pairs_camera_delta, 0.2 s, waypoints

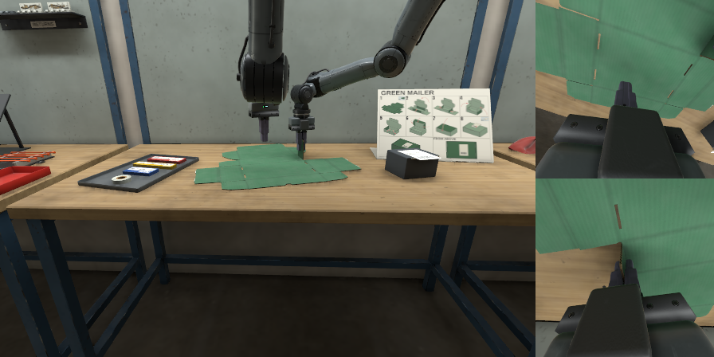R 136 -127 1145, 2 94 33, -98 9 -18, 6. L -13 -143 981, 2 94 34, 96 -11 26, 0. Base. Camera 323, -2 -94 -34

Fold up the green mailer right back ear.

R: position x=-10 y=-5 z=+14 rotation rx=+0.4 ry=-4.9 rz=-1.2 grip=-6 | L: rotation rx=+0.0 ry=+0.0 rz=-0.1 | base forward=+0 left=+0 turn_left=+0.0
